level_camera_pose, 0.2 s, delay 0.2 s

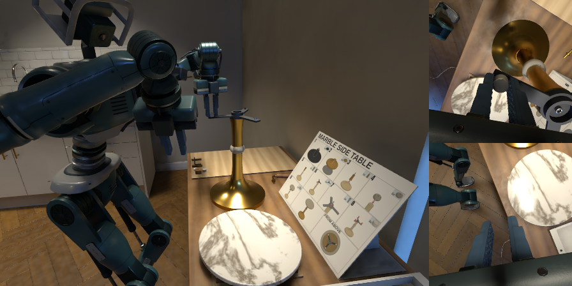R -91 187 476, 3 91 41, 100 -1 -6, 21. L -18 199 848, 1 100 0, 94 -1 35, 19. Base. Camera 559, -1 35 94, 100 4 0
R477547369503591541600499494021 L496550462501600500594499535019 B500500500

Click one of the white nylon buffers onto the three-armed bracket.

L496549462501600500594499535036
